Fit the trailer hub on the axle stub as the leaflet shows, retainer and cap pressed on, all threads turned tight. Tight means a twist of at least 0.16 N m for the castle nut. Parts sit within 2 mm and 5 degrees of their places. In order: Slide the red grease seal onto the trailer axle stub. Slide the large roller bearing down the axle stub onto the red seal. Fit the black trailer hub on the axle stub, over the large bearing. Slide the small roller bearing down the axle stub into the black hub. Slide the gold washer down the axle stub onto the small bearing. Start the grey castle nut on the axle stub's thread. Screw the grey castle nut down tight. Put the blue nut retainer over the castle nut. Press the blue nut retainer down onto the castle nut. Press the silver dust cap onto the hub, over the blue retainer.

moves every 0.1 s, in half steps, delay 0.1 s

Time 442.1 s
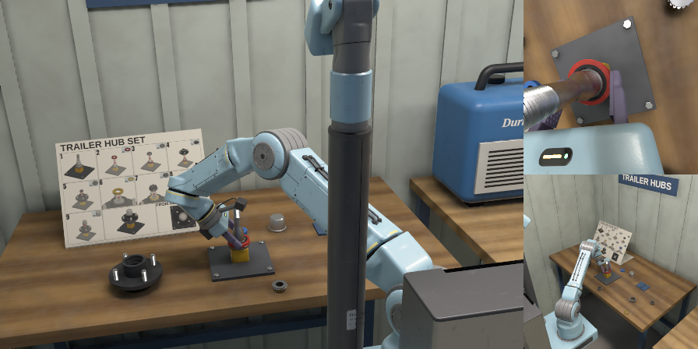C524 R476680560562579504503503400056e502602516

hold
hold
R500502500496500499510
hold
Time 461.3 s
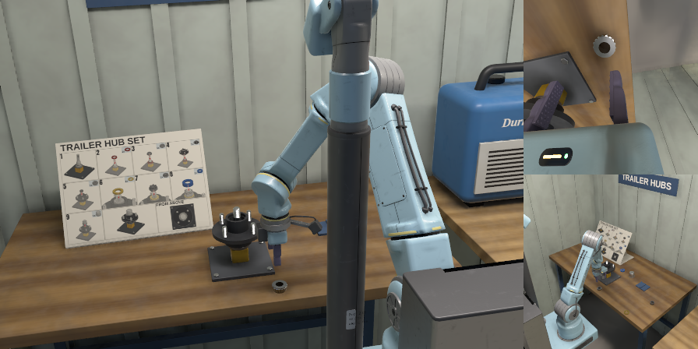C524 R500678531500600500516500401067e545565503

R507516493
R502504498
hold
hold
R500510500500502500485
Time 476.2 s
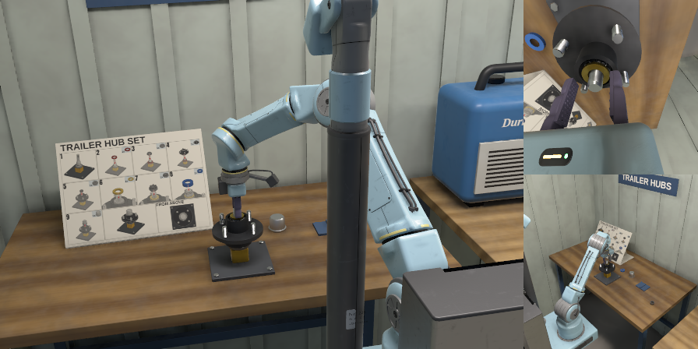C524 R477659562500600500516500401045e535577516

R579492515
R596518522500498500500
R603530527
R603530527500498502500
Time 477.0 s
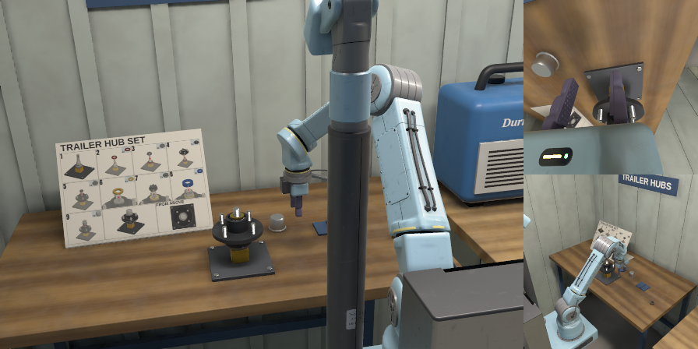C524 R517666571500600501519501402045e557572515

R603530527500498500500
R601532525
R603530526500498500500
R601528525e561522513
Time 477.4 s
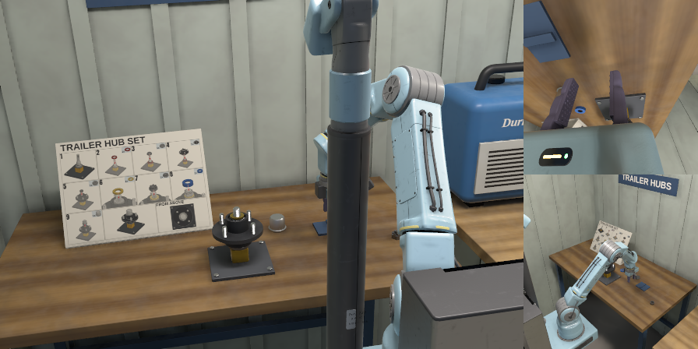C524 R540672577500600500520500402045e569574517

R603530527500498500500
R601530527500498500500
R601530525500498500500
R603530526500498500500
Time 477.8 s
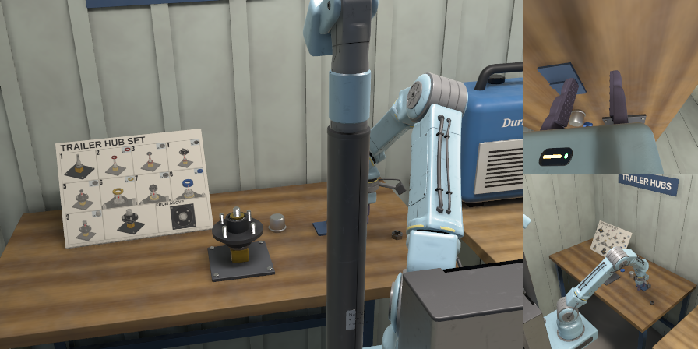C524 R562679583500600500522500402045e582579520

R593528524500498500500
R581526521500498500500
R558518515
R537510509
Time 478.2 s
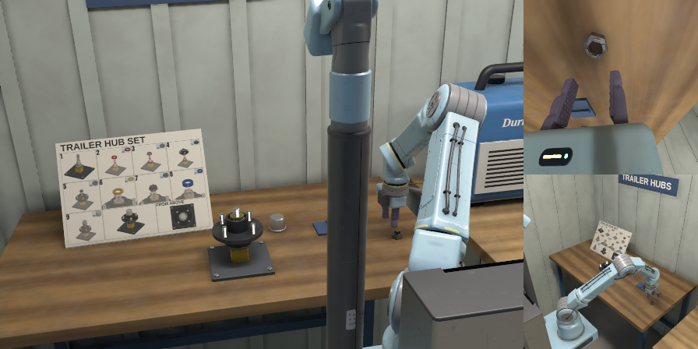C524 R582685587500600500523500403045e593586522

R517504505
hold
hold
hold
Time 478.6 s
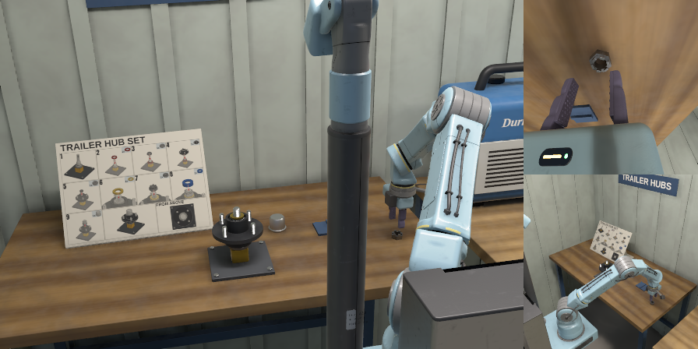C524 R585686588500600500523500403045e595587523

R500512500500498500500
R500524498
R500534498
R500536500
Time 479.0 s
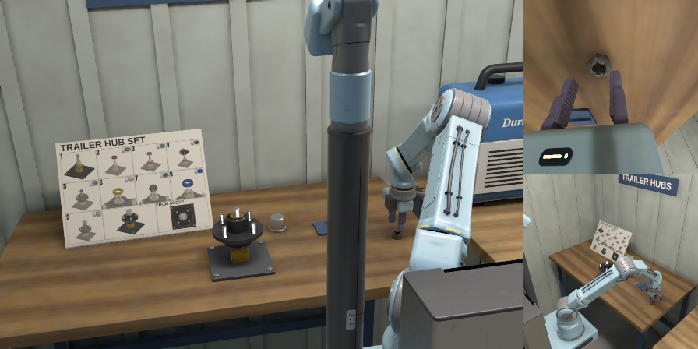C524 R585689588500600500524500403045e596589524

R500534500
R500526500
hold
R500504500
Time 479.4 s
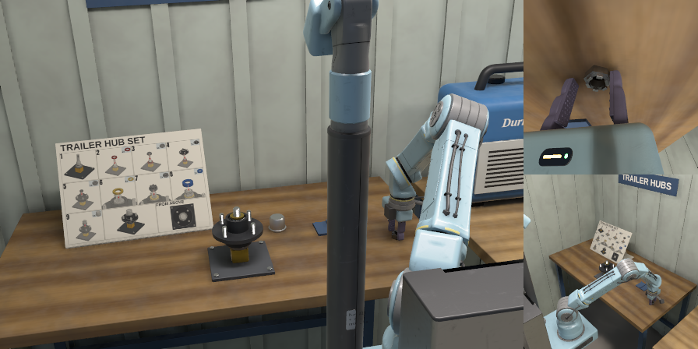C524 R585695588500600500524500403045e596592526

hold
hold
R500500500500500500460
R500500500500500500460
R500500500500500500460
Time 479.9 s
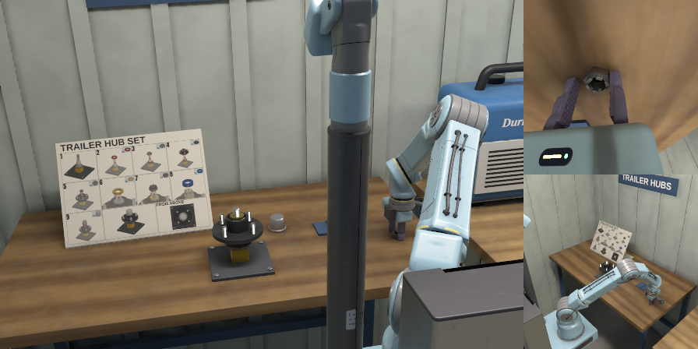C524 R585695588500600500524500403037e596593526

R500500500500500500469
hold
hold
R500494500
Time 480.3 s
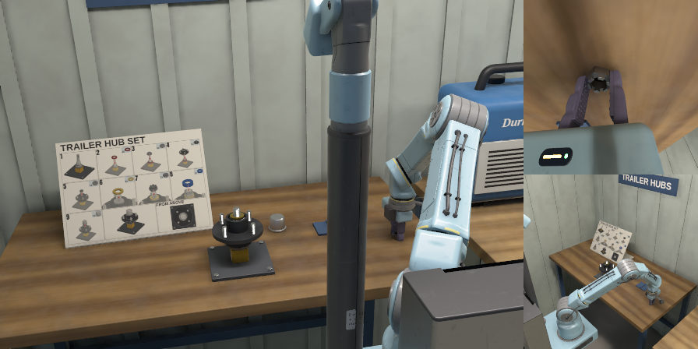C524 R585695588500600500524500403027e596593526

R500480500
R486462497
R465444491500498500500
R437438486500496500500
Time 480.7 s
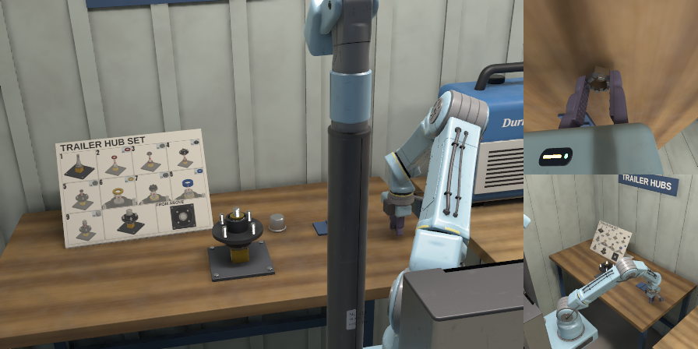C524 R583690588500600500524500403027e595590525

R416444480500496500500
R404450478500496500500
R401452477500494500500
R399452477
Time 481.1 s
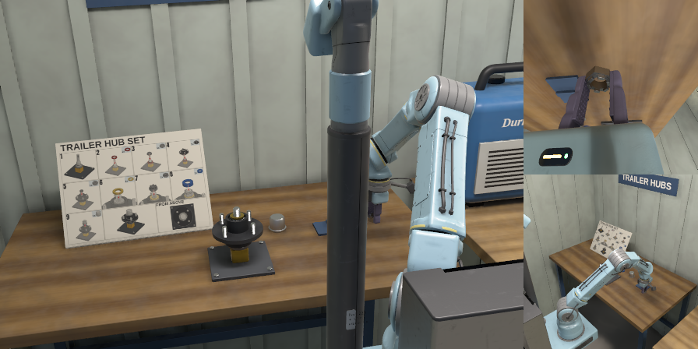C524 R565678583500600501528501404027e586581520

R399452477498496500500
R402452478498496500500
R401452477500494500500
R401452477
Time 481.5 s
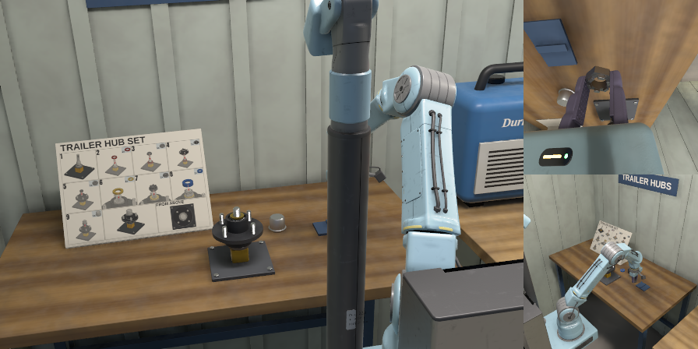C524 R543667578500600500531500405027e574574517

R401452477500496500500
R401454477500494500500
R399456477e456494494
R399464477500496500500
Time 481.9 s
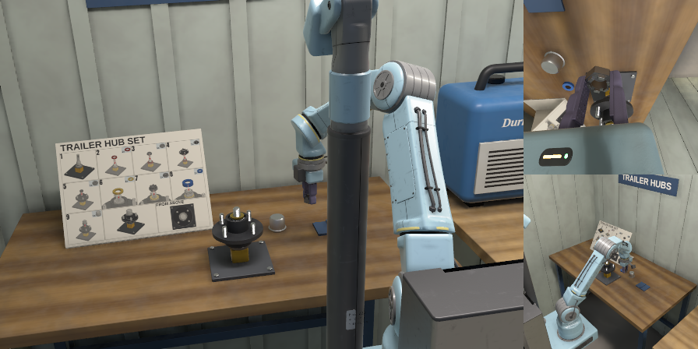C524 R521657573500600500534500406027e563570513

R394472478500494500500
R393482476500494500500
R391492475500496500500
R395500476500496500500
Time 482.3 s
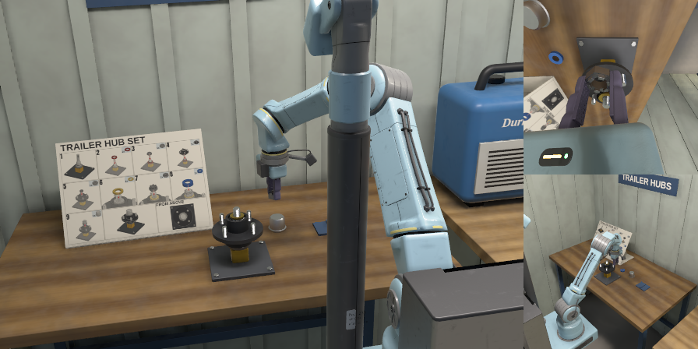C524 R498651568500600500538500407027e552571513

R402508478500496500500
R422510481500496502500
R449510488
R472506495
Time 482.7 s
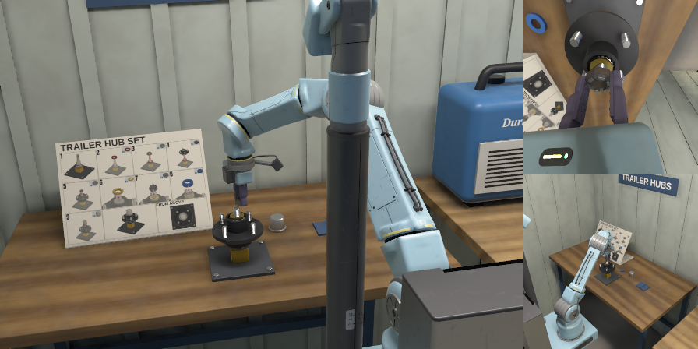C524 R479653564500600500541500409027e539576515

R490502498
hold
hold
hold
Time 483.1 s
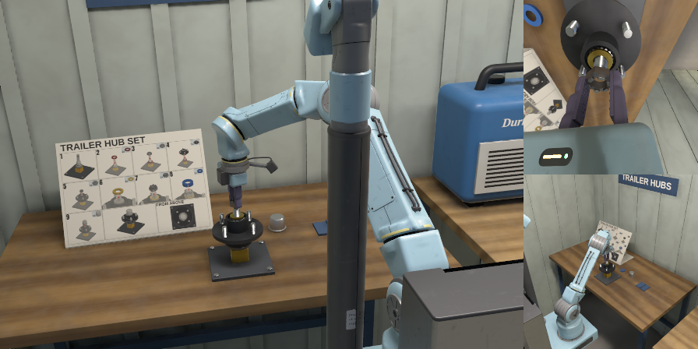C524 R476653563500600500541500409027e537577516

R502506500
R504514501
R502520500
R500520500
R500520500
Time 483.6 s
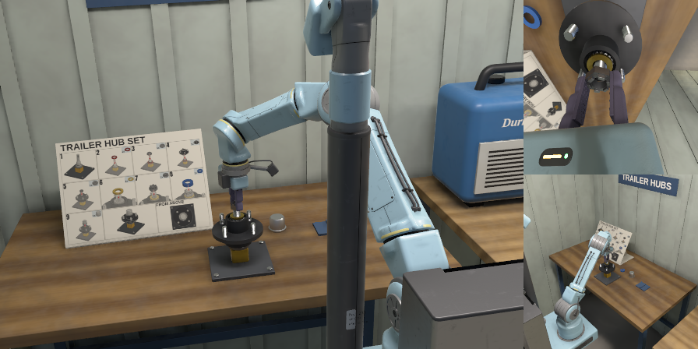C524 R477656564500600500541500409027e537578517

R500518500
R500510500
hold
hold
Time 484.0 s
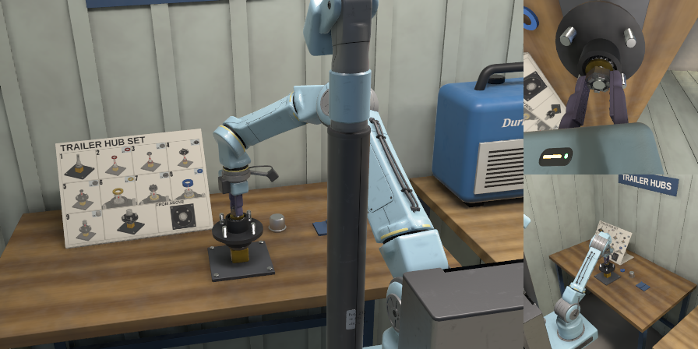C524 R477659564500600500541501409027e537579517

R498502498500528498500
R493502497500560498500
R490502498500582498500
R490502500500594498500
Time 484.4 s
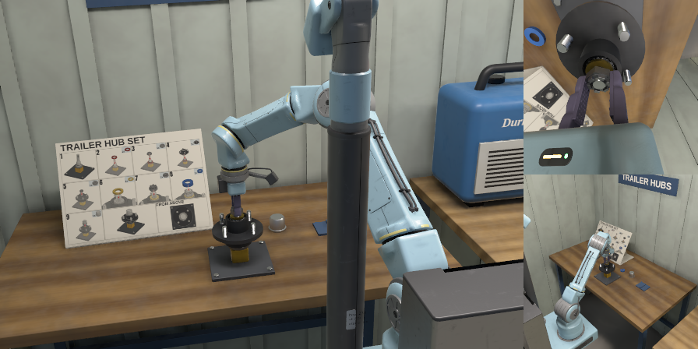C524 R476659563500600500513500401027e535578516

R489502502500600498500
R489502504500602500500
R491502504500602500500e477504492
R491502506500602498500e477504492
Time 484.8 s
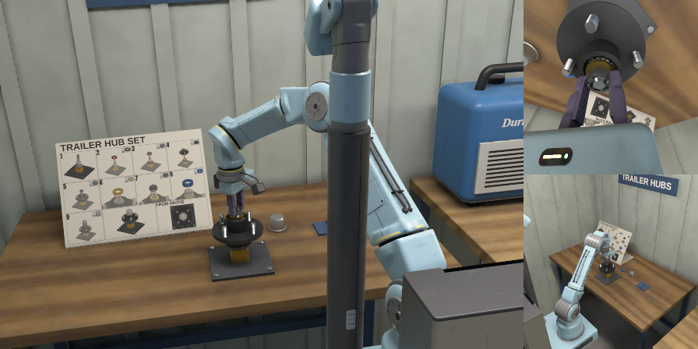C524 R473659564500600500442500418027e529578513

R492502509500602498500
R494502509500602500500
R498502510500600498500
R500502510500600498500
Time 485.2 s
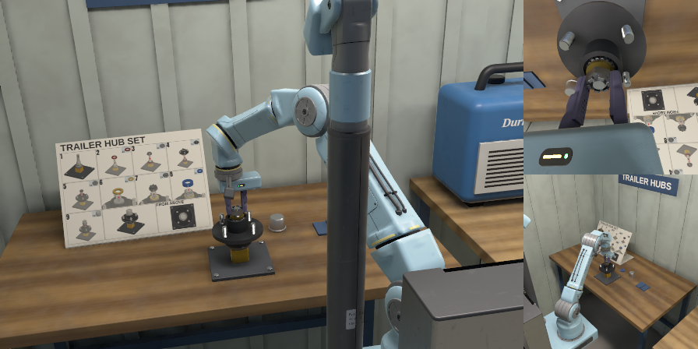C524 R472659566500600500402500481027e524579511

R502502511500602498500
R502502509500602498500
R504502509500602498500
R507502507500600498500
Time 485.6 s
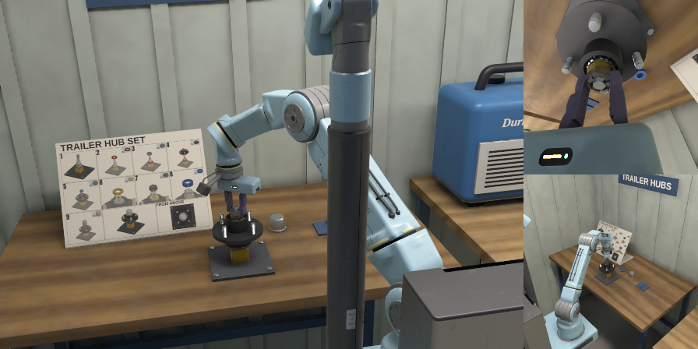C524 R472659569500600500416500554027e519579509

R509502506500600498500
R509502504500600498500
R510502502502602498500
R510502500502600498500
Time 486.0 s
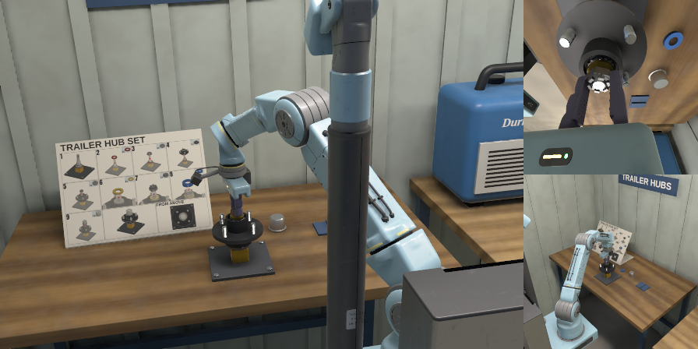C524 R474659570500600500476500597027e515580506

R511502498500600500500
R511502496502600500500e485498483
R507500495502588498500
R505500495500570500500
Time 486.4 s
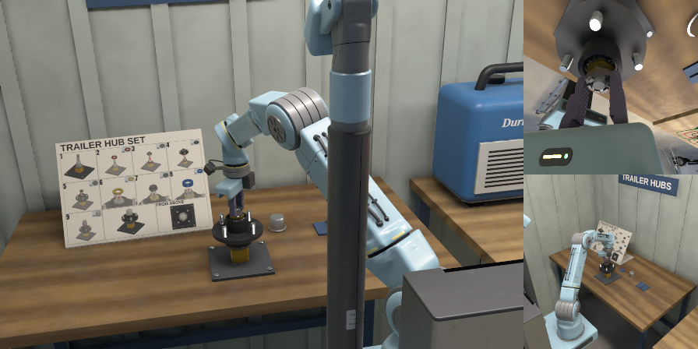C524 R477659570500600500548500587027e511580502

R503500496502540500500
hold
R498500500500502500500
hold
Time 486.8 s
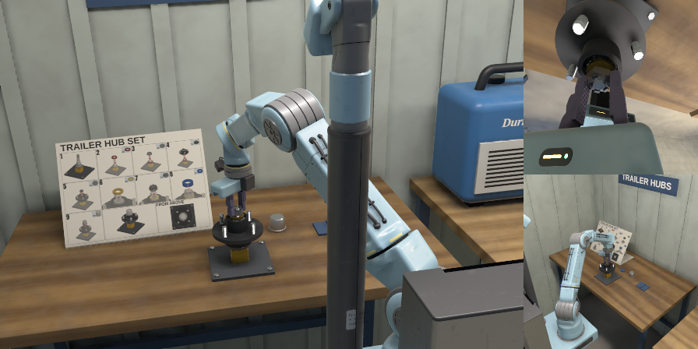C524 R478660569500600500569500572027e509579500

hold
R498500500500500500512
hold
hold
hold
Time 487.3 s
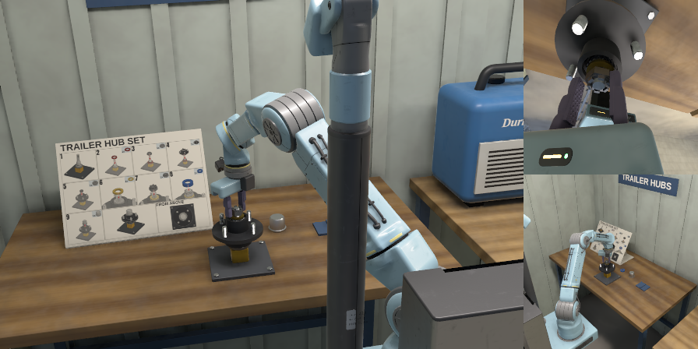C524 R478660569500600500569500572040e509580500

R498500500500498500500
R501502504500492500500
R502502509500484500500
R500502508500462500500
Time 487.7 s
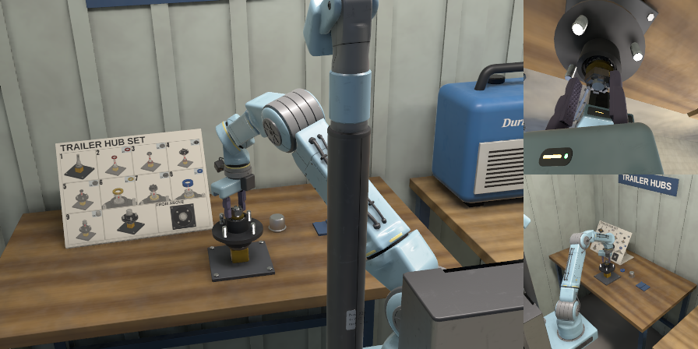C524 R478660570500600500567500575039e509580501

R495500507500438500500
R489500506500418500500
R485500505498404500500
R483500503498400500500
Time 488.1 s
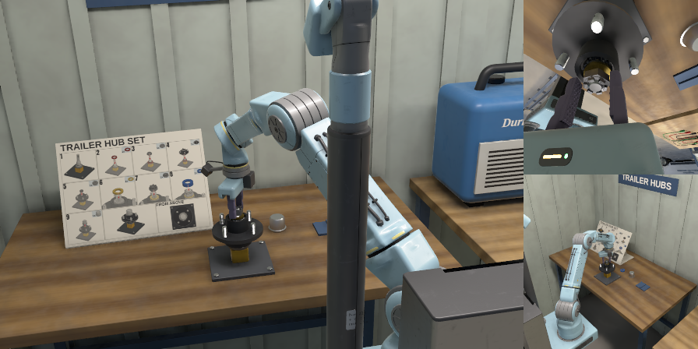C524 R476660571500600500521500598039e512580504

R484500499500402500500
R485500495500400502500
R485500493498398500500
R488500490498400500500
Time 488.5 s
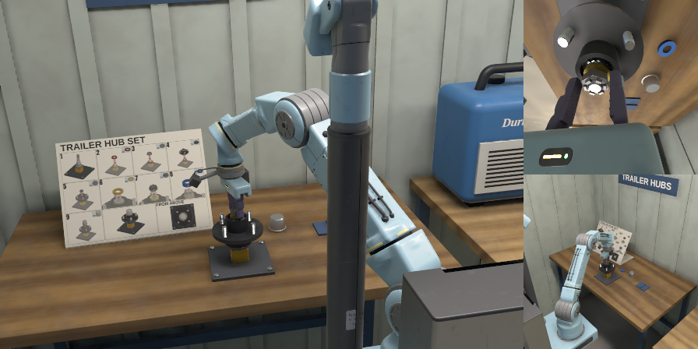C524 R473660571500600500448500586039e515581507

R488500488500400500500
R491500484500398500500
R495500485500400500500
R497500483498400500500
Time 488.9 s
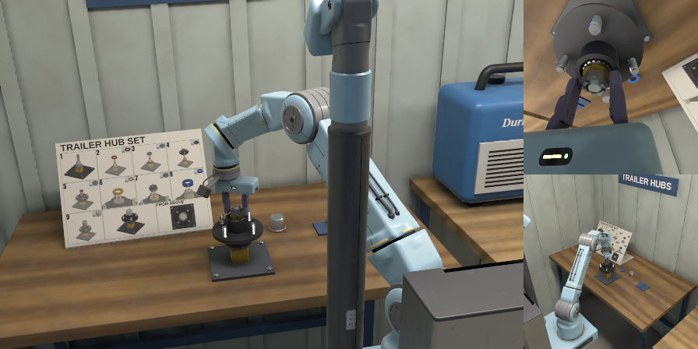C524 R470660568500600500403500526039e519580509

R501500482498400500500
R503500484500398500500e530494512
R507500485500400500500
R510500488498400500500
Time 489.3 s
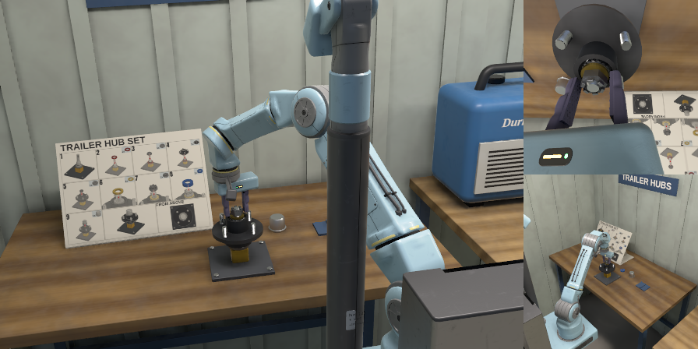C524 R471660564500600501412500453039e524579511

R512500488498398500500
R514500490500400502500
R516500493500400502500
R517500497500400500500
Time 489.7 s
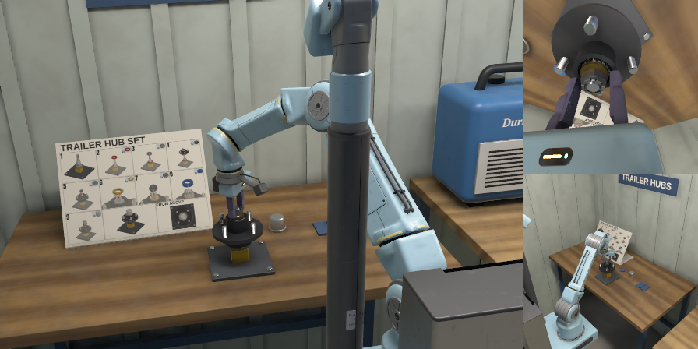C524 R474660562500600500469500405039e530578514

R518500501500398500500
R516500503498400500500
R515500505498400500500
R515500509500398500500
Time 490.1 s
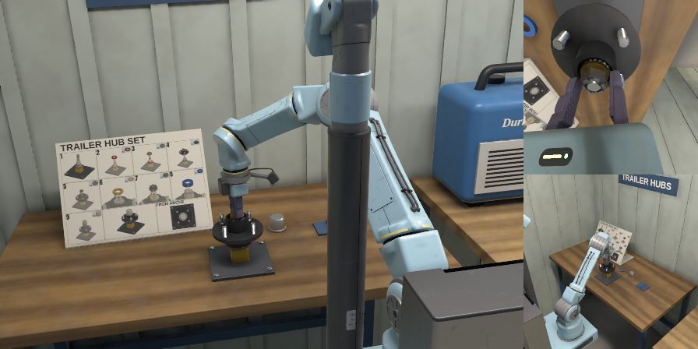C524 R477660562500600500543500410039e537578517

R512500512500400500500
R508500512498412500500
R506500511500428500500
R500500508500450502500
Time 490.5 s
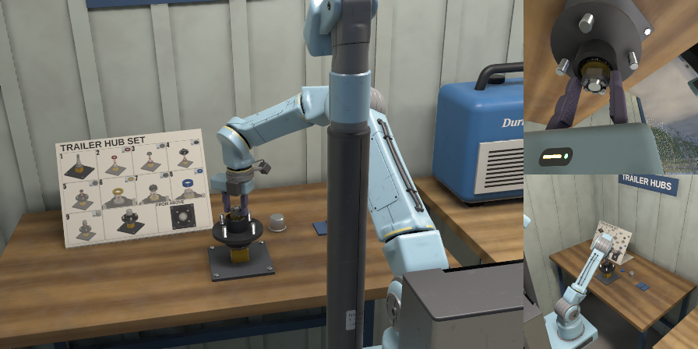C524 R479660565501600500591500459039e541580520

R495502505500474500500e506512513
R495502503500488500500
hold
hold
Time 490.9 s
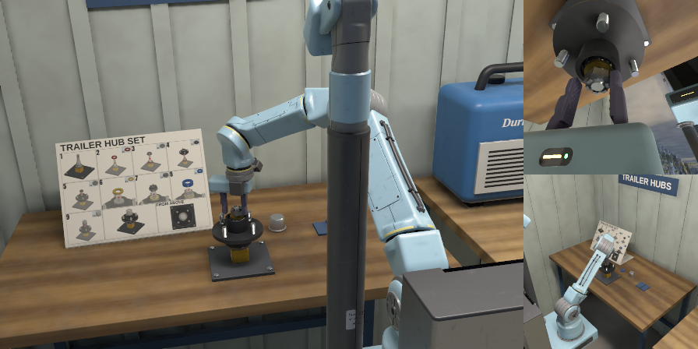C524 R479660566500600500597500477039e543583523

hold
R500500500500500500461
hold
hold
hold
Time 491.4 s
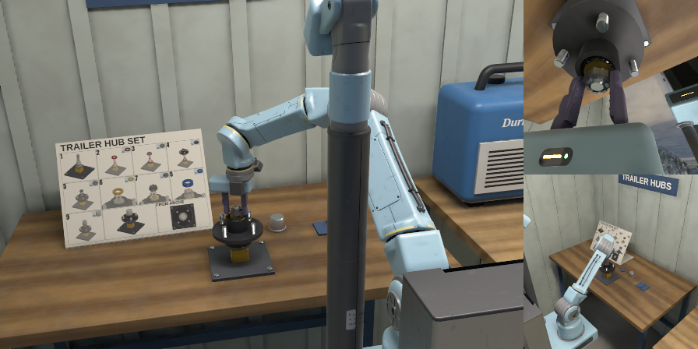C524 R479660566500600500597500477030e543583523

hold
hold
R500500498500518500500
R499500496500546500500
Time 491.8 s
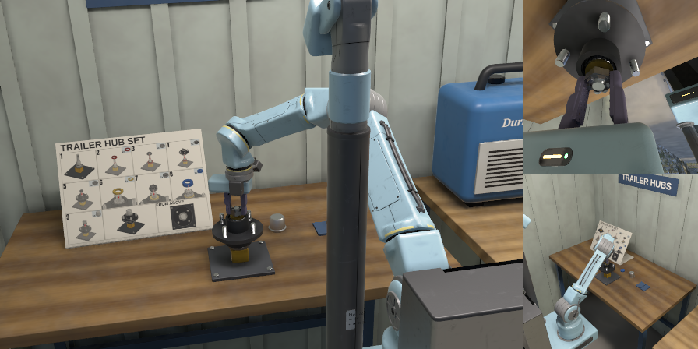C524 R479660566500600501597500477027e543583523

R497500493500572500500
R494500491500592500500
R492500490500602500500
R491500492500604500500
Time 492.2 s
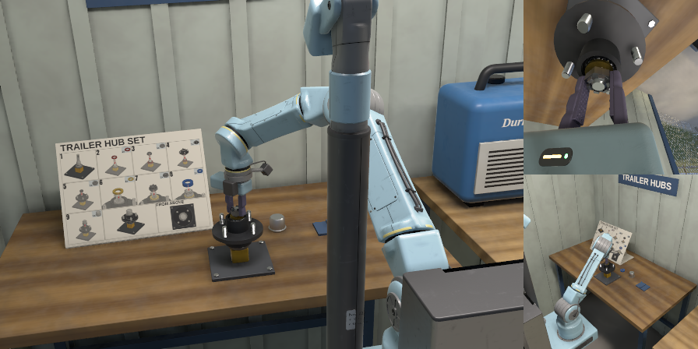C524 R478660564500600500575500434027e540581520

R489500494500606498500
R489500496500604498500
R488500498500604500500
R490500500500606500500
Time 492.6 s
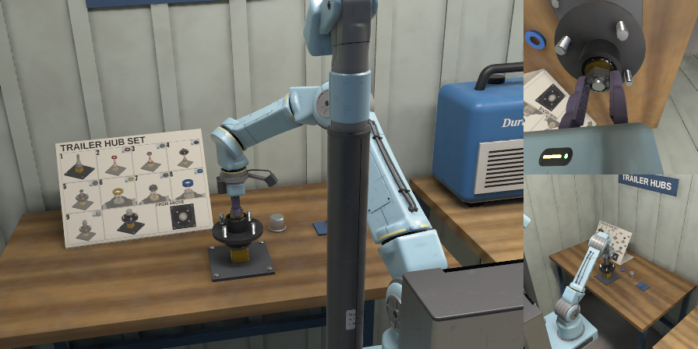C524 R475660563500600500507500400027e534579516

R489500502500604498500
R491500504500604498500
R493500505500604498500
R493500507500602498500e477504492
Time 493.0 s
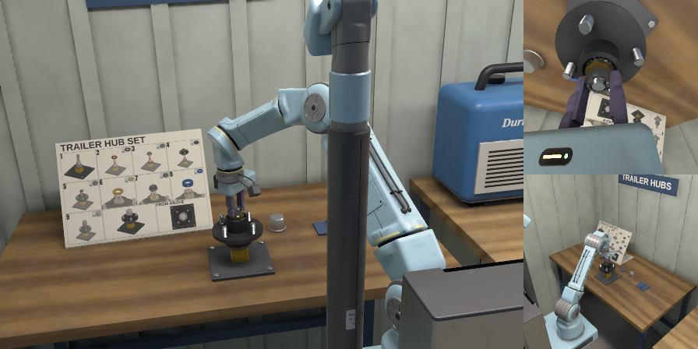C524 R473660565500600500434500425027e528578513

R495500507500602498500
R497500507500604498500
R499500508500604498500
R500500508500604498500
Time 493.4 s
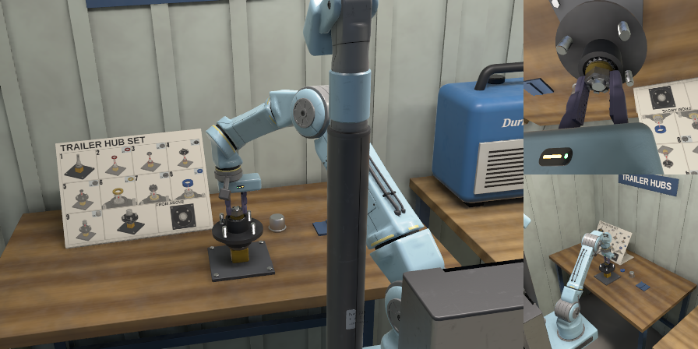C524 R472660567500600500400500493027e523579511

R502500509500606498500
R505500507500606498500
R507500505500604498500
R507500503500602498500
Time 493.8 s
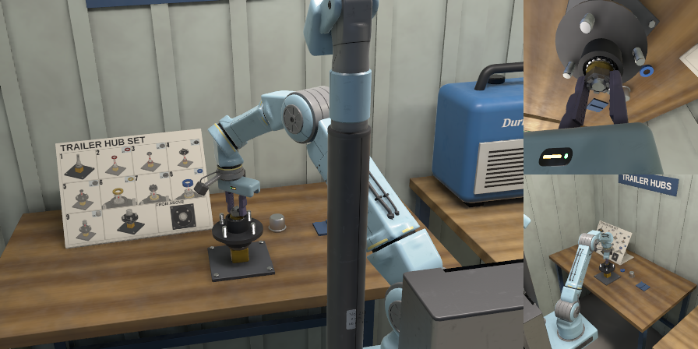C524 R473660569500600500425500566027e518580509

R507500503500602498500
R510500502500604498500
R510500500500604498500
R509500498502604498500
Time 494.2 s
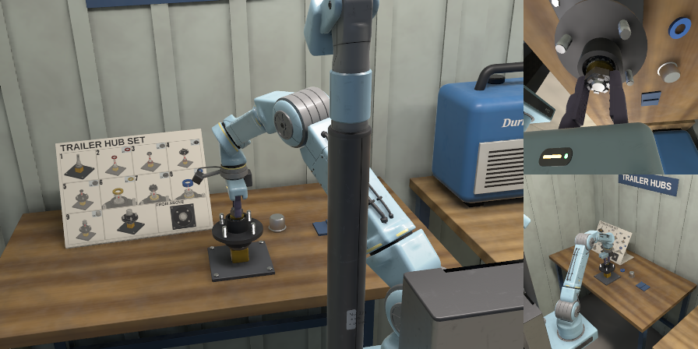C524 R475660570500600500492500600027e514580505

R509498496502598498500e483498483
R507498495500584498500
R505498497502560500500
R500498498502528500500
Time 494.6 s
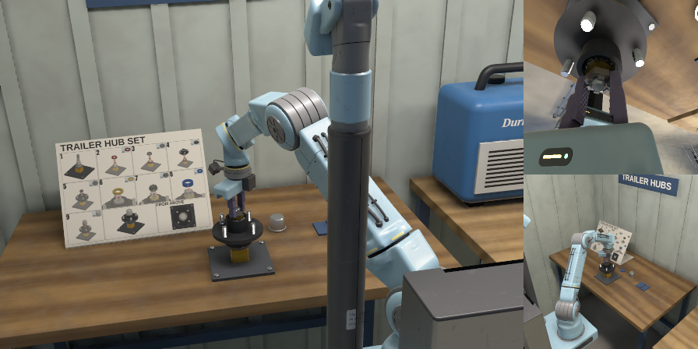C524 R477660569500600500559500580027e510580502

hold
hold
R498498502500498500511
hold
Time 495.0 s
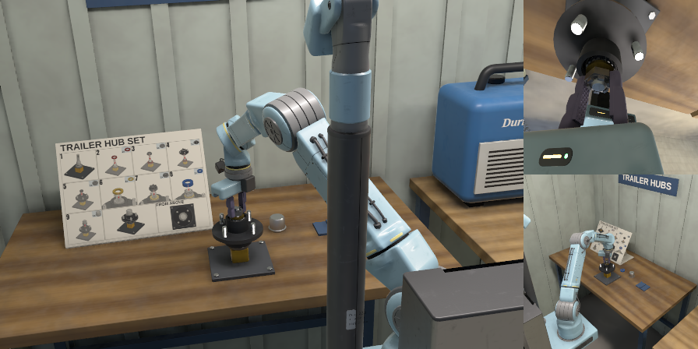C524 R478660569500600500569500572027e510579501

hold
hold
R500500500
R504500503500494500500
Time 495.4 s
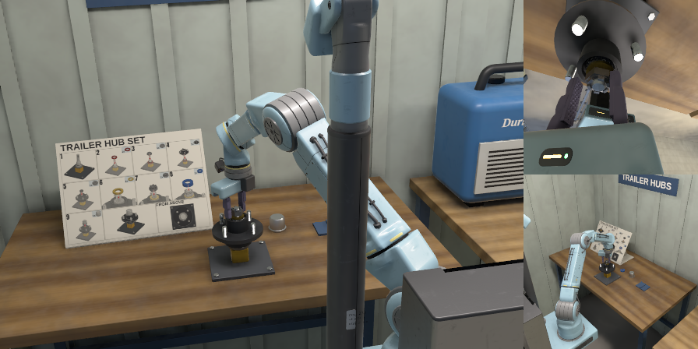C524 R478660569500600500569500573039e510580501

R505502507500486500500
R500500510500464500500
R492500509500438500500
R487500504500418500500
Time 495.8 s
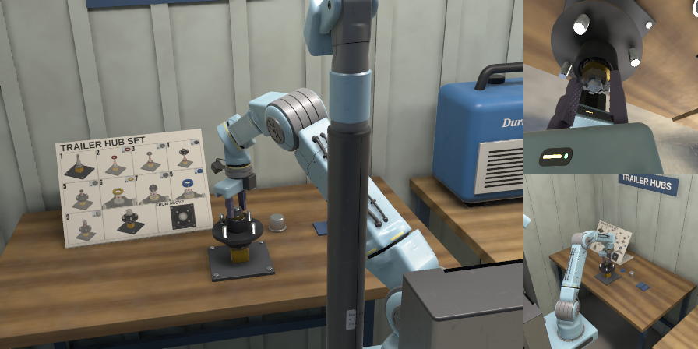C524 R478660571500600500552500585039e511580502

R485502503500406500500
R483500503500402500500
R482500499498400500500
R485500495498400500500
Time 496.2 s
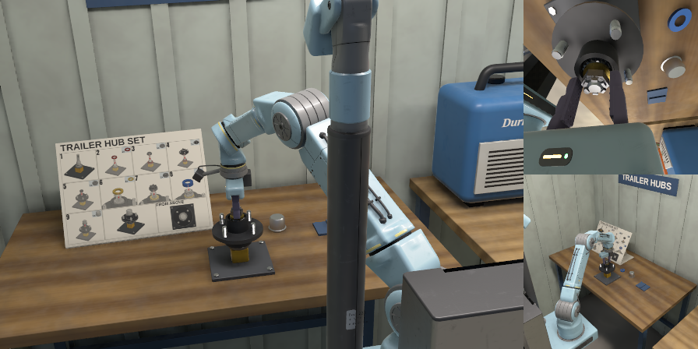C524 R474660571500600500484500599039e514581506

R485500493500400500500
R488500490500398500500
R488500486500400500500
R492500486500398500500
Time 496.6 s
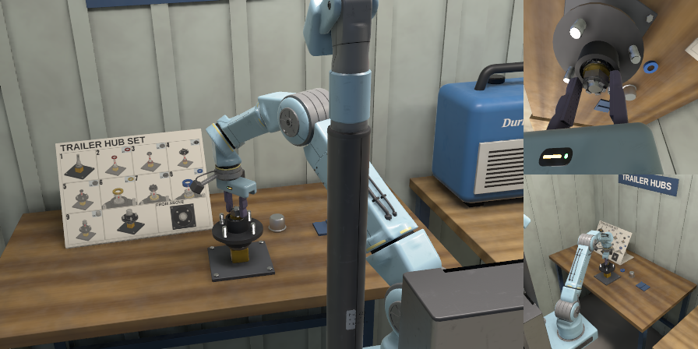C524 R471660570500600500420500560039e517581509

R495500485498400500500
R497500483498400500500
R499500482500398500500
R505500483500400500500
